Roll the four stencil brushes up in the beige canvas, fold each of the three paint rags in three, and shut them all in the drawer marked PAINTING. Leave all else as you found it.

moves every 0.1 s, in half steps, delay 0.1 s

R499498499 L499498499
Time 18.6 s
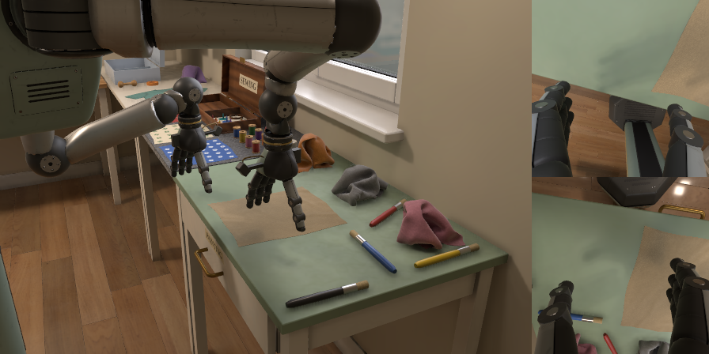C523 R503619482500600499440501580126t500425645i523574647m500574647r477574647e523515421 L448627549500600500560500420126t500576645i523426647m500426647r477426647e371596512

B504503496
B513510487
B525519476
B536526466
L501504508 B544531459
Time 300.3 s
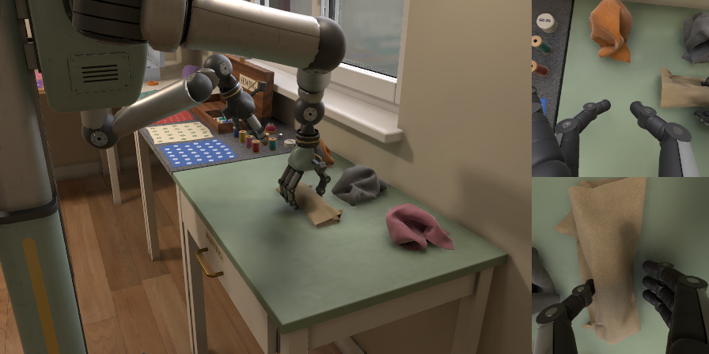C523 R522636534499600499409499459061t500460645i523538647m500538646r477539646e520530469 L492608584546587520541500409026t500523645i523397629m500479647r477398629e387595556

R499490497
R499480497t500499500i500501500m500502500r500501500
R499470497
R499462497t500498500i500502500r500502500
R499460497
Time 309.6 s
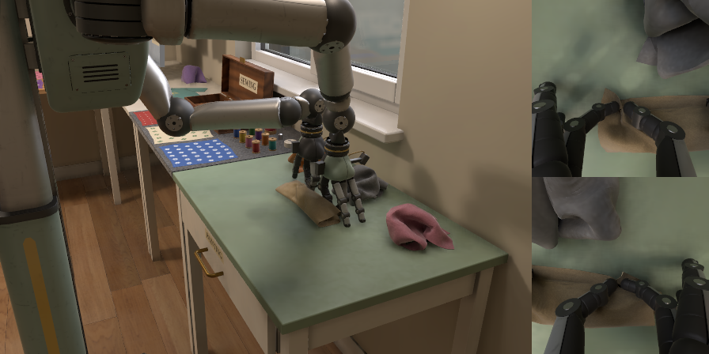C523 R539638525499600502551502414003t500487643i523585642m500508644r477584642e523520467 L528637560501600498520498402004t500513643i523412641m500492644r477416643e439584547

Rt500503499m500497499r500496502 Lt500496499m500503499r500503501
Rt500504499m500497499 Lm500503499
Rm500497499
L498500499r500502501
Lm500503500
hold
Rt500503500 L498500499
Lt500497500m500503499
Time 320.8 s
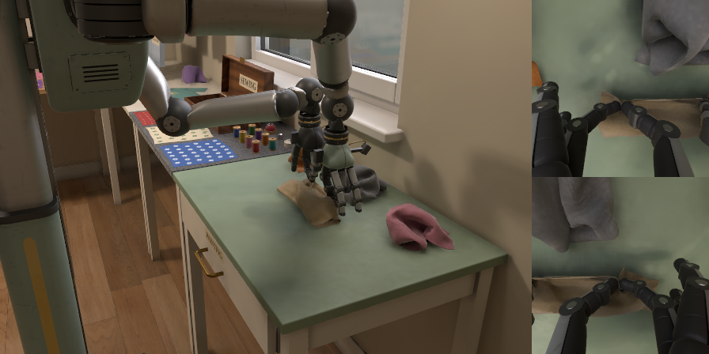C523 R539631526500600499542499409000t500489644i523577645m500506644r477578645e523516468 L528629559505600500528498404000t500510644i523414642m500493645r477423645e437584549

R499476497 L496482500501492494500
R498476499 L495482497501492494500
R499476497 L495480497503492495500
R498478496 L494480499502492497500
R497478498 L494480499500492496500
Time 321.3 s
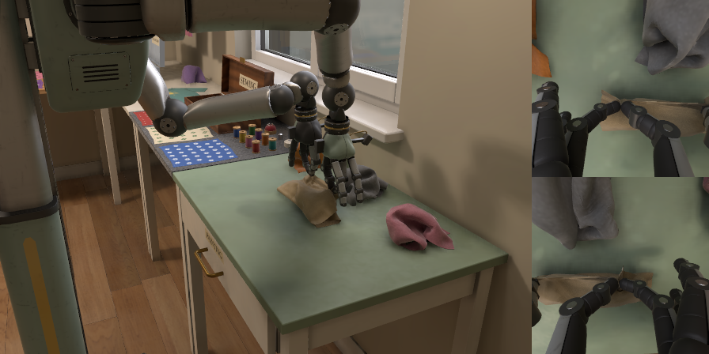C523 R539624526500600499542499409000t500489644i523577645m500506644r477578645e524512466 L527624559510599503536499407000t500510644i523414642m500493645r477423645e435585551

R497478498 L494480499501492494500
R497482498 L494484499500492496500
R499486497 L496488500501494498500
R499492497
L498496499
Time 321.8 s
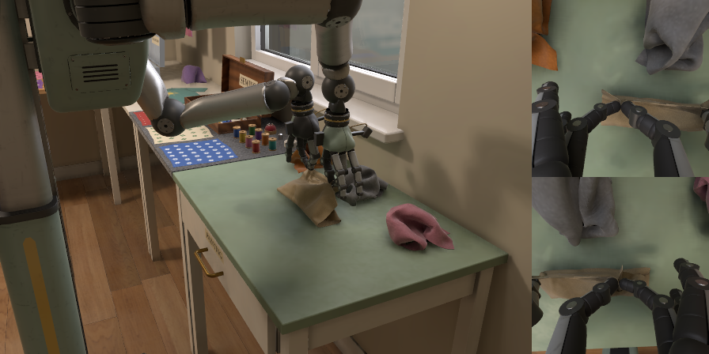C523 R539620526500600499542499409000t500489644i523577645m500506644r477578645e524509465 L526620559513599504541498409000t500510644i523414642m500493645r477423645e433586554

hold
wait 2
R501496498 L499496502501500498500
R503492499 L501492503
R504488500 L503488502502500497500
R505486503 L505486503503500495500
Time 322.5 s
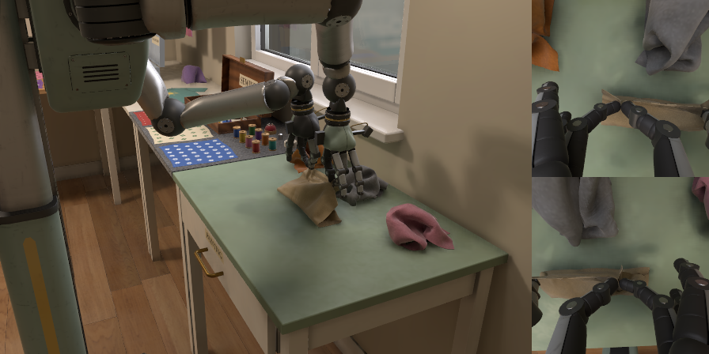C523 R539620526500600499542499409000t500488644i523577645m500506644r477578645e524508465 L526620559514599504541498409000t500510644i523414642m500493645r477423645e433586554

R505484503 L505486503
R506484501 L503484502500500496500
R508484502 L503484502501500494500
R506486501 L505486503503500495500
R503488502 L505488503
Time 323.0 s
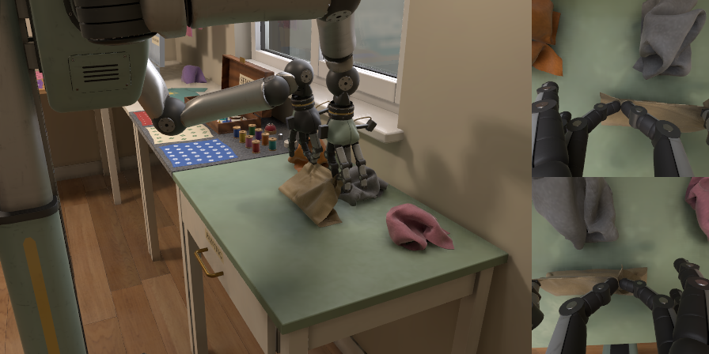C523 R541616527500600499542499409000t500488644i523577645m500506644r477578645e524506465 L528616560518598505541497409000t500510644i523414642m500493645r477423645e433586555

R503490502 L501490503501500498500
L499494502
hold
hold
R499496497501500498500 L500496500501500498500
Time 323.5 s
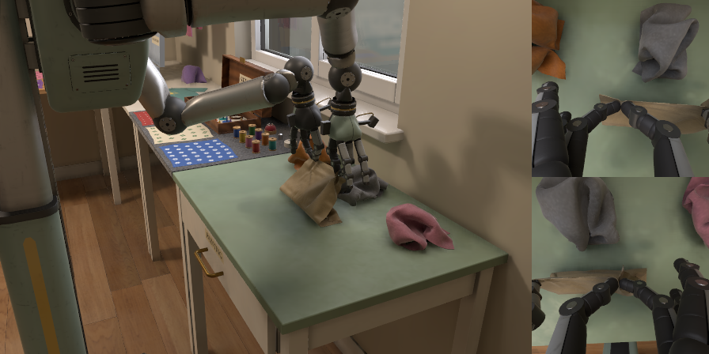C523 R542614528500600499542499409000t500488644i523577645m500506644r477578645e524506466 L529614560520598506541498409000t500510644i523414642m500493645r477423645e434585556

R501492498 L502492501
R503488499502500497500 L502490501501500498500
R504486500502500497500 L503488502502500497500
R503486502502500497500 L503486502
R503486502503500495500 L505486503502500497500
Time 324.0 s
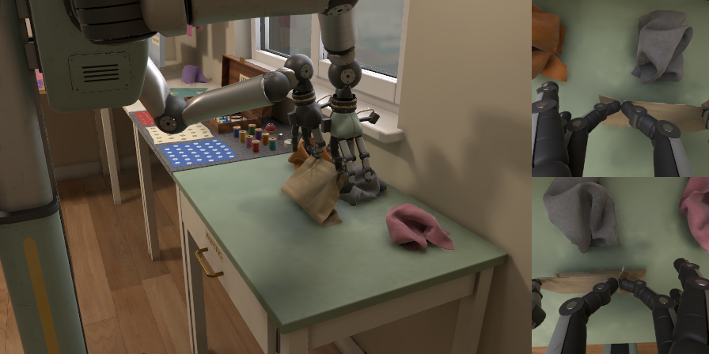C523 R544612528502600501542500409000t500488644i523577645m500506644r477578645e524504465 L530612561522597507541498409000t500510644i523414642m500493645r477423645e434585556

R504486500 L505488503502500497500
R506486501502500497500 L503488502502498497500
R503488502502500497500 L501488503
R502490501 L501492503501500498500
R498494499501500498500
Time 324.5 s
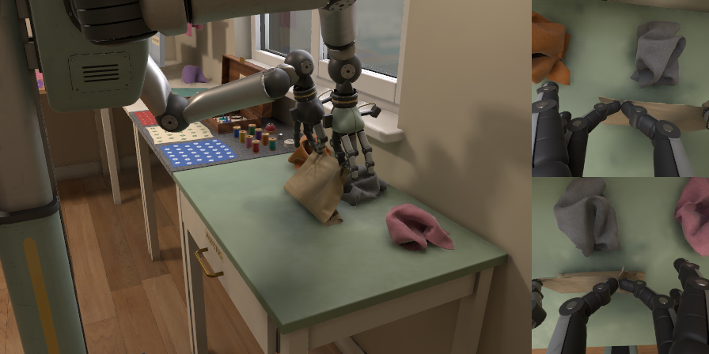C523 R545609529506600503542500409000t500488644i523577645m500506644r477578645e525502463 L532610561524597509541498409000t500510644i523414642m500493645r477423645e435584557

hold
hold
hold
R504504500 L502502501
R508510502 L507510504499500502500
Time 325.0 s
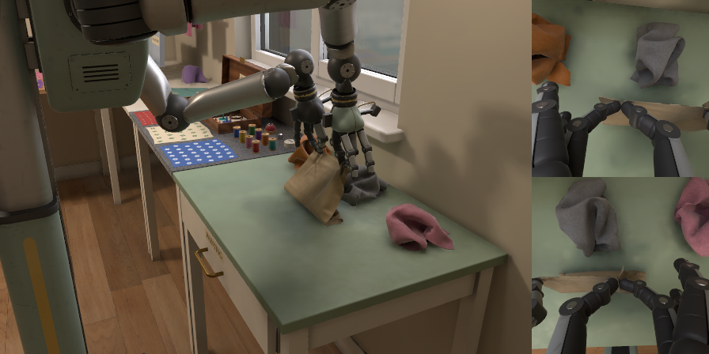C523 R545609529506600503542500409000t500488644i523577645m500506644r477578645e525502463 L532610561524597509541498409000t500510644i523414642m500493645r477423645e435584557

R513518505 L512518507
R517524507 L517522507499500502500
R518526505 L518524508499500502500
R515526506 L516524509498500503500
R515524506 L512526507498500503500
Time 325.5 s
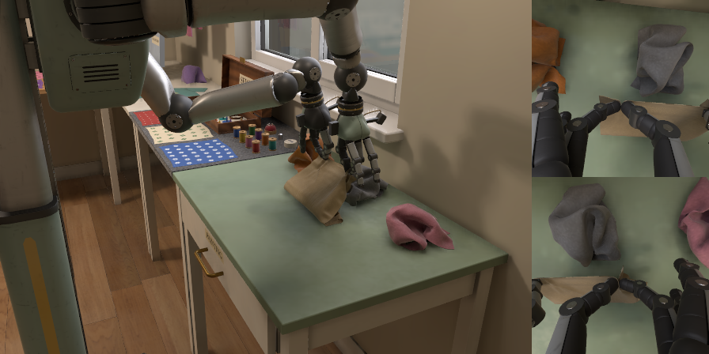C523 R550615531506600503542500409000t500488644i523577645m500506644r477578645e524506467 L537616563522597507541498409000t500510644i523414642m500493645r477423645e438583554

R513524505500500500500 L510526506500500504500
R510526503 L510526503500500504500
R508526502499500502500 L507524504498500503500
R504524500 L503522502498500503500
R500520500 L502522501498500503500
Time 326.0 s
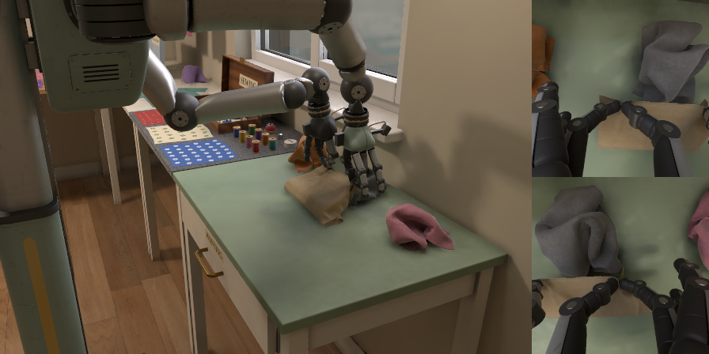C523 R553622533505600502542500409000t500489644i523577645m500506644r477578645e521512472 L540623565518598505541498409000t500510644i523414642m500493645r477423645e442581550

R495520497499500502500 L497520501498500503500
R491518495498500503500 L492518498500500504500
R490516494498502503500 L489516496500500504500
R486516492 L487514495498500503500
R484516491498500503500 L487514495497500505500
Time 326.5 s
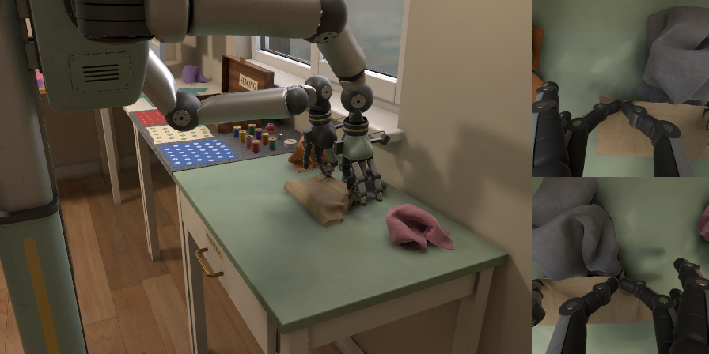C523 R552628532502600501541500409000t500488644i523577645m500506644r477578645e520517474 L538629564514599504541498409000t500510644i523414642m500493645r477423645e443581548

R486514492 L487514495
R490510494499500502500 L490510497498500503500
R491506495499500502500 L492508498
R493502496
hold
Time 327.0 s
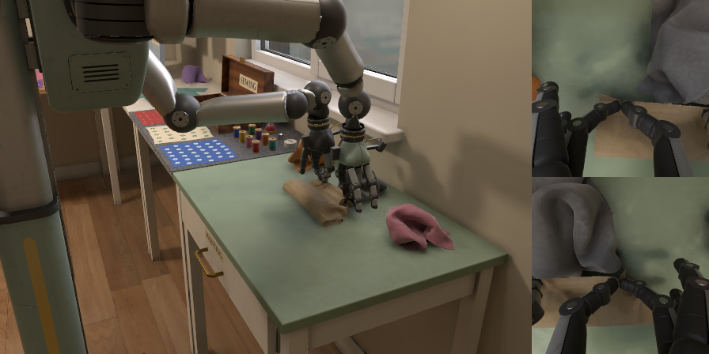C523 R549631531500600500542500409000t500489644i523577645m500506644r477578645e520519474 L536632563511599502541497409000t500510644i523414642m500493645r477423645e443581547

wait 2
Rt500505498i500503499m500496498r500502499 Lt500495498i500498499m500505498r500497499
R499498497t500503499i500512494m500499500r500512494 Lt500498499i500493495m500502499r500488493
Rt500497500i500518490m500506501r500516491 Lt500504500i500489492m500495501r500481488
Rt500495500i500514492m500508502r500519488 Lt500506501m500493502r500484490
R498498496t500495501i500513491m500509502r500515489 L496498500t500506501i500492494m500492502r500487491
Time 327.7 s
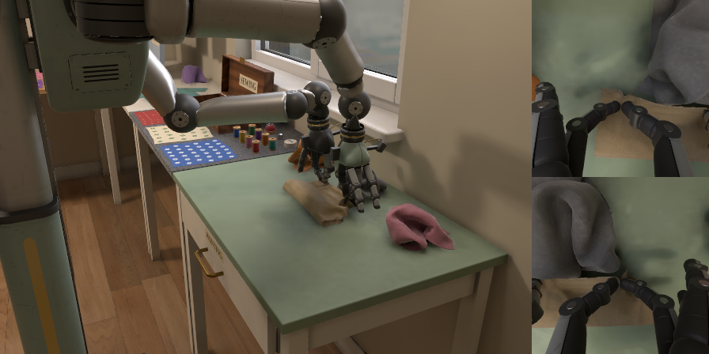C523 R549631530500600500542500409003t500488644i523591639m500508645r477589639e520519474 L536632563511599502541498409002t500511644i523408638m500492645r477410638e443581547

Ri500508493m500505501r500511492 Lm500495501r500491493
Li500496497m500498500
Ri500504496 Lt500501500i500496496
Rt500497500i500504496m500503500 Lt500503500i500496496m500497500r500498498
Ri500504496 Lt500503500
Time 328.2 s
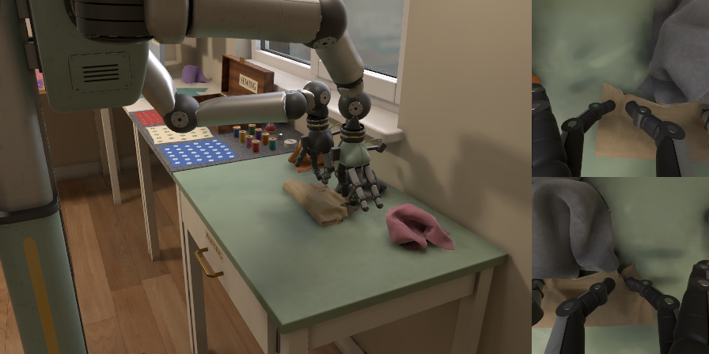C523 R549631530500600500542500409013t500484645i523597634m500515646r477603629e520519473 L536632563511599502541498409013t500516645i523402633m500486647r477398630e442581547

R499498497t500497500 Lt500503500m500497500
hold
Rt500497500m500503500 Lt500503500m500498500
Rt500496500m500504500 Lt500504500m500496500
Ri500504497
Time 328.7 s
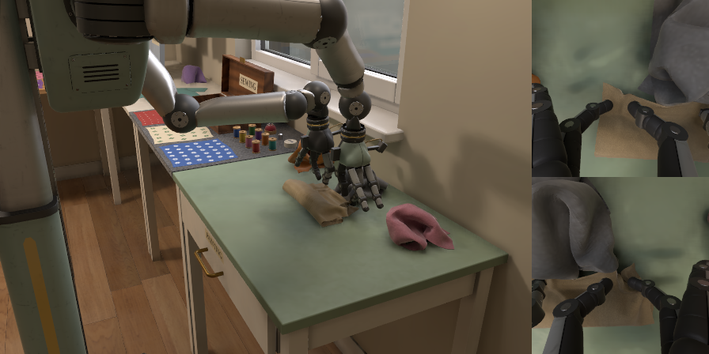C523 R550631530500600500542500409021t500480645i523597634m500518646r477603629e520519473 L536632563511599502541498409020t500520645i523403634m500482647r477398629e442581547

hold
Lm500499500
Ri500504496
hold
Ri500504497
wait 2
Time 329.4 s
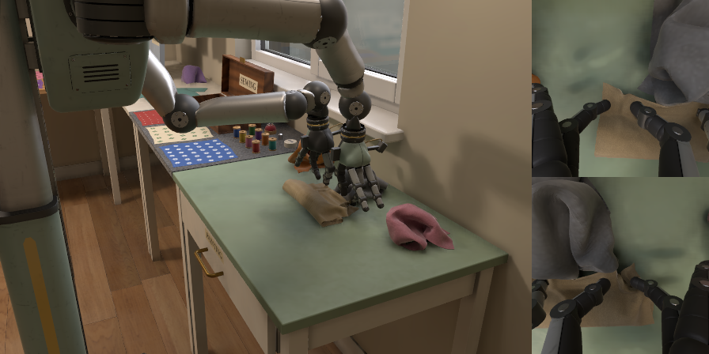C523 R550631530500600500542500409026t500477645i523599632m500521647r477603629e520519473 L536632563511599502541498409026t500523645i523403634m500479647r477398629e442581547

Ri500501499
R497498498
hold
R497498498
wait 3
R499492497 L498492503
R498486495 L497486505
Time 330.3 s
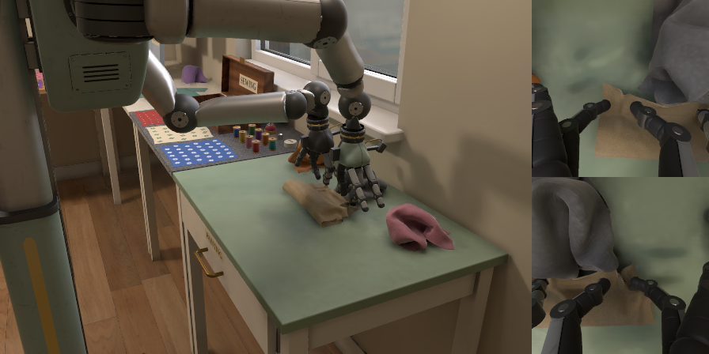C523 R549631530500600500542500409026t500477645i523602629m500521647r477603629e520519473 L536632563511599502541498409026t500523645i523403634m500479647r477398629e442581547

R499480493 L494480506i500496496
R500474488 L491474508
R499464481501506498500 L486464513503498495500
R498458476503512495500 L478460515508498491500
R493454468504516493500 L471456515510500487500i500496497
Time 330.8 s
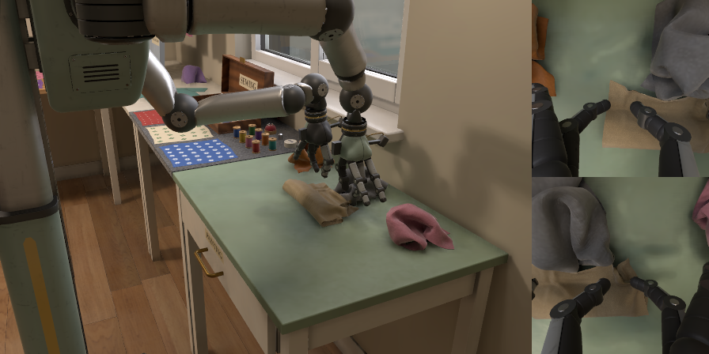C523 R550626527501600500540500408026t500477645i523602629m500521647r477603629e523514469 L534626566512599503541498409026t500523645i523403634m500479647r477398629e441582550

R489452462505520491500 L465452517509502484500
R488456461507524492500 L459456516509502484500
R483464461507528495500 L456464512511504485500i500496496
R478476458507530495500e511484440 L456476509509508489500
R476484457509532496500e509490443 L453484506508510491500i500496497e447516516
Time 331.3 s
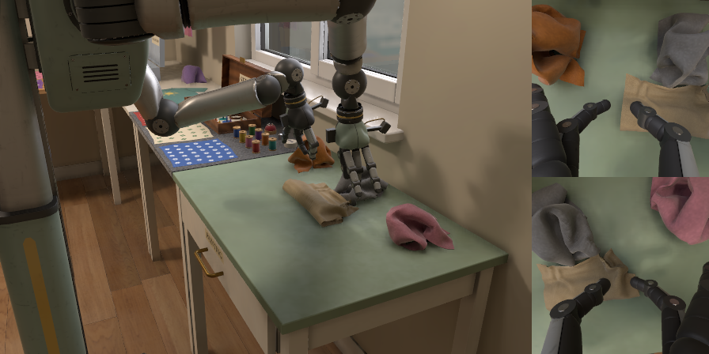C523 R547614518508600505521503402026t500477645i523602629m500521647r477603629e528506451 L525615570526596512540501408026t500523645i523400632m500479647r477398629e427588559

R475486458509534496500 L450488504508510493500e444512514
R474486460511534497500 L450488504508510493500
R471490458511534497500 L448490503508510493500
R472490456509534496500 L450488504509510492500
R474490457509534496500 L449490505509510492500
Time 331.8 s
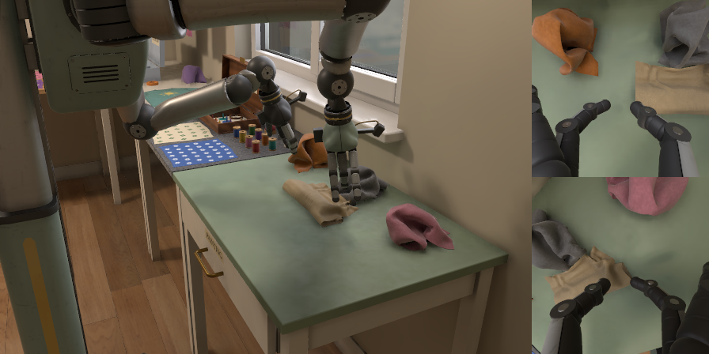C523 R541611507515598511490512401026t500477645i523602629m500521647r477603629e530504434 L512611572535592517531505405026t500523645i523397629m500479647r477398629e411592564

R474490457509534496500 L449490505509510492500
R474490457509534496500 L449488505509510492500
R473490459511532497500 L451490505508510493500
R473492459511532497500 L451490505508510493500
R474492457509534496500 L450490504508510493500
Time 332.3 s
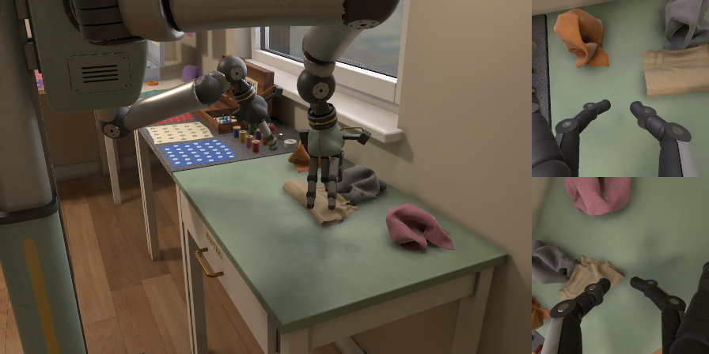C523 R534608496523596514460522411026t500477645i523602629m500521647r477603629e529505421 L499609573543588521522512403026t500523645i523397629m500479647r477398629e393592568

R473490459509534496500 L449490505509510492500
R473490462508532498500e495496476 L450490506509510492500
R478492467506526497500 L460492502507508495500
R484494475505520498500 L471494502505506496500
R491498488503510499500 L486498501
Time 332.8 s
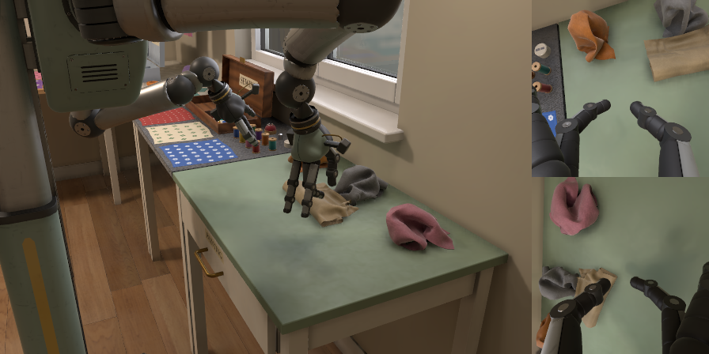C523 R527606485530594514437531429026t500477645i523602629m500521647r477603629e527505412 L486606574551583523515518403026t500523645i523397629m500479647r477398629e375590566

L496498500
hold
hold
hold
hold
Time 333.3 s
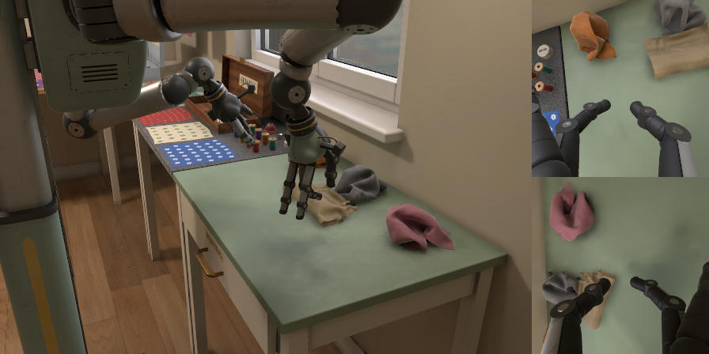C523 R527606484531594514434532432026t500477645i523602629m500521647r477603629e527506412 L485606575552582523513519403026t500523645i523397629m500479647r477398629e373591563

B497500500
B489500500
B476500500
B463500500
B452500500
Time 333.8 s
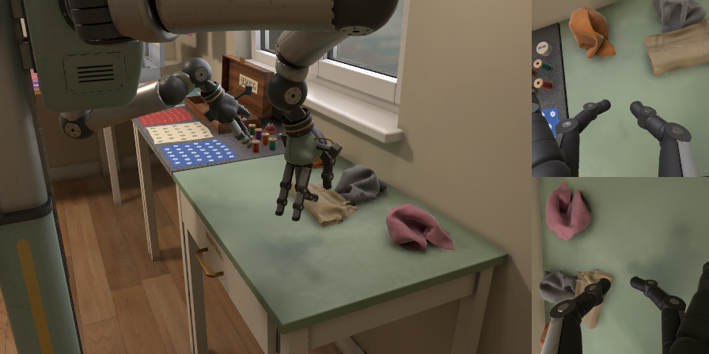C523 R523606482531594514434532432026t500477645i523602629m500521647r477603629e523506410 L482606573552582523513519403026t500523645i523397629m500479647r477398629e368590562

B445500501
B440500501
B437500500
B437500500
B439500500
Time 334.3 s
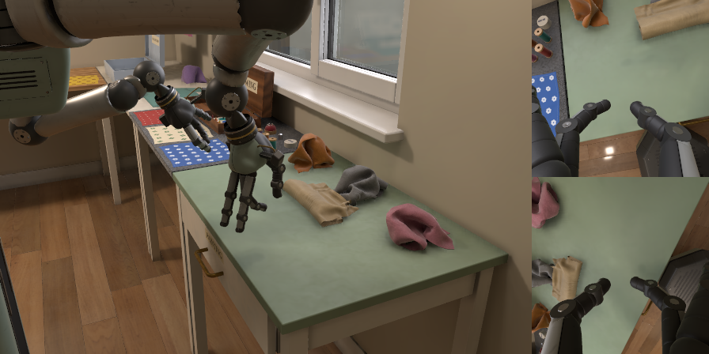C523 R495606469531594514434532432026t500477645i523602629m500521647r477603629e495506397 L453606560552582523514519403026t500523645i523397629m500479647r477398629e340590549

B443500500
B450500500
B460500501
B471500501
B484500500
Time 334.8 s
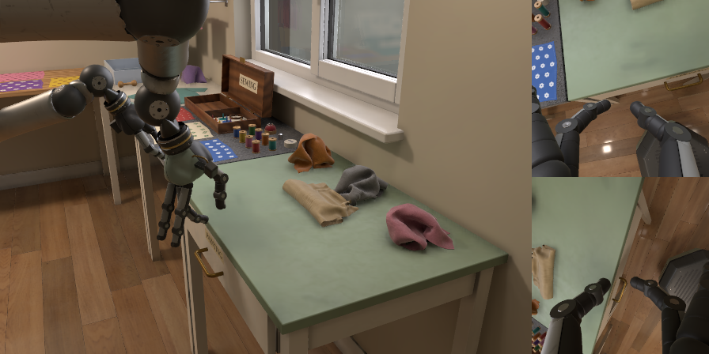C523 R468605457532594514434532432026t500477645i523602629m500521647r477603629e469506385 L426606548552582523514519403026t500523645i523397629m500479647r477398629e315591536

hold
hold
R502500501
hold
hold
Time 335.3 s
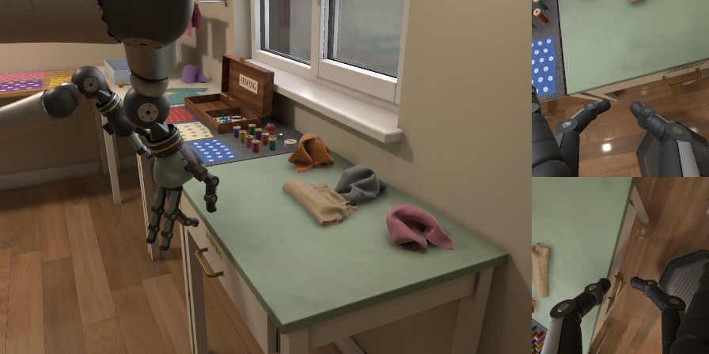C523 R465606456531594514434532432026t500477645i523602629m500521647r477603629e466506384 L424606547552582523514519403026t500523645i523397629m500479647r477398629e311591535

hold
hold
hold
L500500500
hold
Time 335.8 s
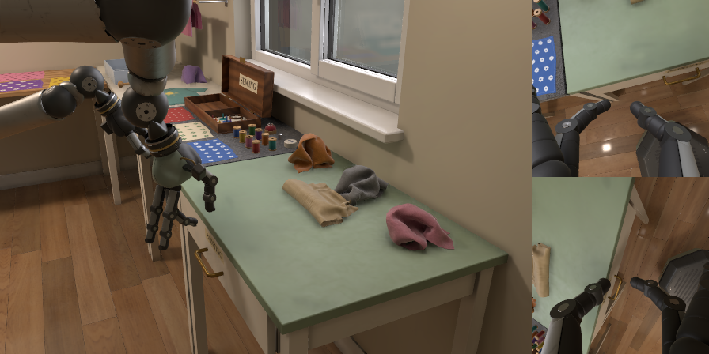C523 R465606456531594514434532432026t500477645i523602629m500521647r477603629e465506384 L423606547552582523514519403026t500523645i523397629m500479647r477398629e311591535

Lt500501500i500501501m500499500r500501501
Lt500512504i500507506m500488503r500506505
Lt500531505i500516512m500474504r500516512
Lt500545501i500524515m500458501r500523515
Lt500543497i500523513m500458497r500523513
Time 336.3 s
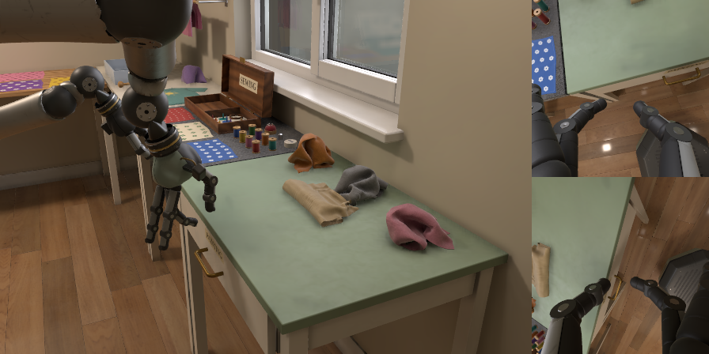C523 R465606456531594514434532432026t500477645i523602629m500521647r477603629e465506384 L423606547552582523514519403046t500532648i523403634m500469650r477403633e311591535

L498498499t500530495
Lt500515496m500485497
Lt500508497
Lm500498499
L498500496503502499500t500501499i500501500r500501500
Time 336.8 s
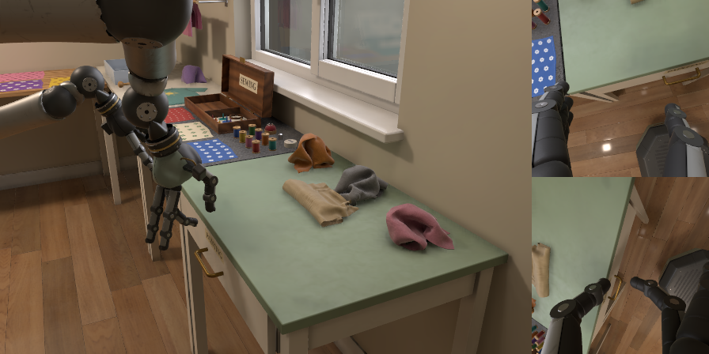C523 R465606456531594514434532432026t500477645i523602629m500521647r477603629e465506384 L423606547552582523514519403126t500573646i523425646m500426647r477425646e311591535

L498508487507506500500t500497501i500503501m500502500r500503501
L499514478510510499500t500499500i500501500m500501500r500502500
L501520470513514498500t500497500i500504500m500504500r500504500
L503522463514516499500t500497500i500504500m500504500r500505500
L500520463513514498500t500496500i500504500m500504500r500505500
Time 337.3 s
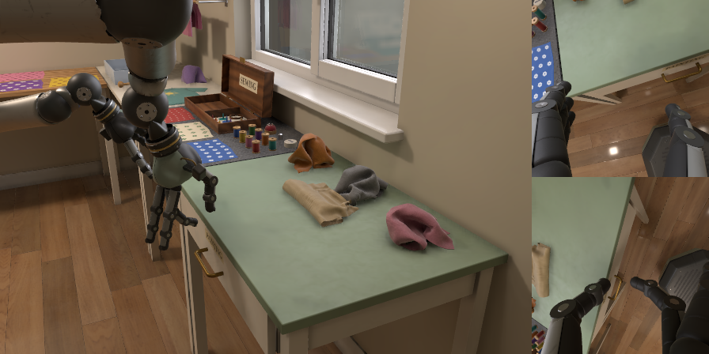C523 R465606456531594514434532432026t500477645i523602629m500521647r477603629e465506384 L423609542555580525507526404126t500573646i523428647m500428647r477429647e309584550

L502512469508512498500i500504500m500504500r500505500
L496510475505508499500t500497500i500504500m500504500r500504500
L492512474504506500500i500504500
L496510475504508500500t500497500e572446548
L496510475506508501500i500501500m500501500r500502500e578444540
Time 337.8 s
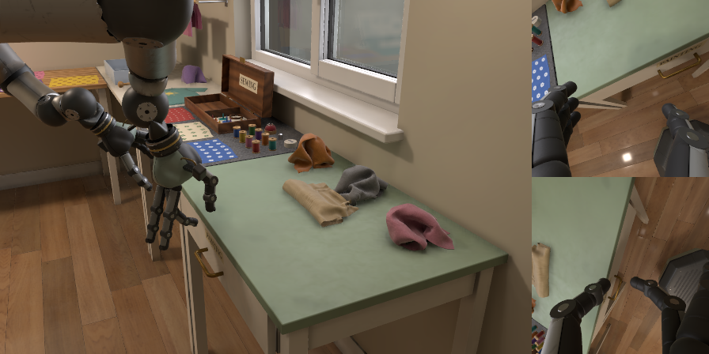C523 R465606456531594514434532432026t500477645i523602629m500521647r477603629e465506384 L424614537558577528499535406115t500568646i523435647m500435647r477436647e326563581

L493512484509506500500t500502500i500499500m500499500r500499500e584436534
L490516478506508501500t500499499i500502499m500502499r500503499e597442523
L490516478509510500500t500496499i500503499m500504499r500503499e606436512
L489514480509508500500i500504500m500504500r500503500
L490514481511508501500t500497500i500501500m500501500r500502500
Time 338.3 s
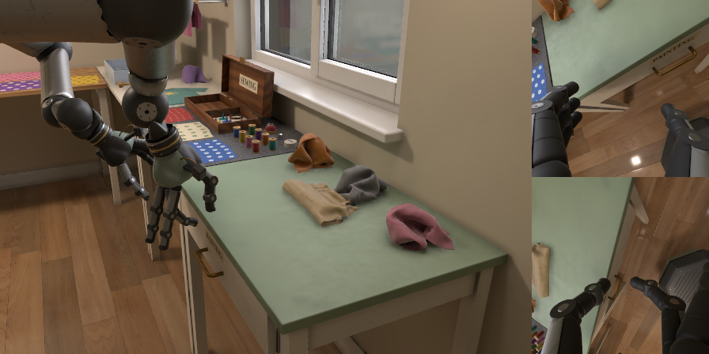C523 R465606456531594514434532432026t500477645i523602629m500521647r477603629e465506384 L423617532560575529492541409110t500566645i523438647m500438647r477439646e353545589

L490522473513512501500t500493501i500505501m500504501r500506501
L490530465518518501500t500499500i500503500m500504500r500504500e622460448
L493534459523520499500t500496500i500505500m500505500r500505500e598480441
L492536454523520499500i500504500m500504500r500505500e564512444
L495534456521520500500t500494500i500506500m500505500r500505500e546528448
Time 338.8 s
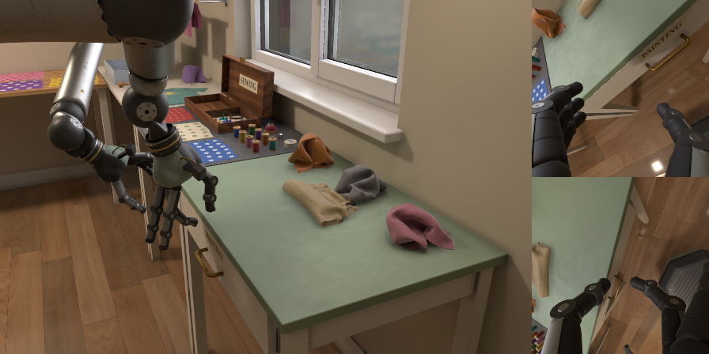C523 R465606456531594514434532432026t500477645i523602629m500521647r477603629e465506384 L423624525565569531481555419099t500560645i523443647m500443647r477444647e386531577

L499538458521520500500t500492500m500505500r500505500e534538448
L508540461522520501500t500490500i500506500m500507500r500505500
L517540462523516499500t500491500m500505500r500505500
L524540463523514499500t500492500i500507500m500505500r500505500
L530542464523514499500t500493500i500504500m500505500r500505500
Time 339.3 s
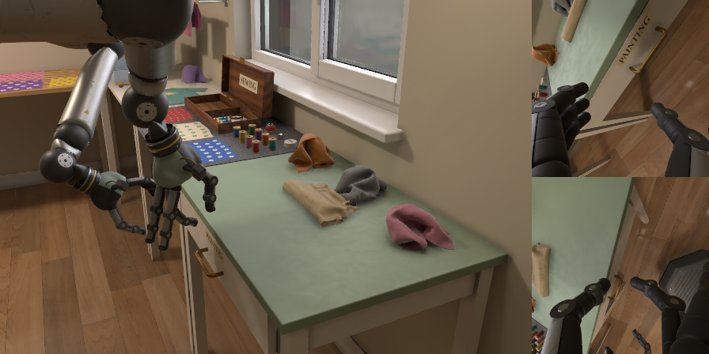C523 R465606456531594514434532432026t500477645i523602629m500521647r477603629e465506384 L425634513571562533468570437082t500551645i523450647m500451647r477451646e396541562

L531542465525516500500t500493499i500504500m500505500r500505500
L531542465525516500500t500494499i500505500m500505500r500505500
L531542465523516499500t500493500i500508500m500505500r500505500
L533542466523514499500t500496500i500505500m500505500r500505500
L532542468523514499500t500496500i500505500m500505500r500505500
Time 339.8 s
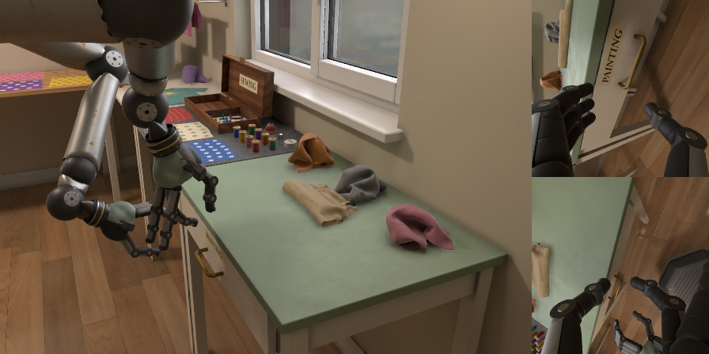C523 R465606455531594514434532432026t500477645i523602629m500521647r477603629e465506384 L434646504576554536461583460067t500542645i523457647m500457647r477458646e399553547

L530540471523516499500t500495500i500505500m500505500r500505500
L531536481519514499500i500505500m500505500r500505500
L533530491511508501500t500496500i500505500m500505500r500505500
L533524503i500502500m500502500r500501500
L533522512500500500500t500492498i500504499m500504499r500504499
